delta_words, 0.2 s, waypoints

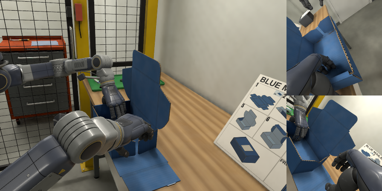R -12 352 467, 22 91 36, 46 -42 78, 45, tips 15 17 124, 21 77 125, 4 77 125, -12 77 122, -27 79 110. L -115 451 767, -4 100 7, -57 -8 82, 84, tips 15 10 124, 21 -86 125, 4 -93 124, -12 -83 122, -27 -84 109. Base. Camera 1321, 2 40 91, 100 -6 0

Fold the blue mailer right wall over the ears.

R right 1 down 1 near 1 tipleft 1 open 1t500500500i500500500m500500500r500500500l500500500 L left 1 down 14 tipaway 2 tipleft 2 close 16t500496501i500503500m500506501r500500500l500500500 B500500500
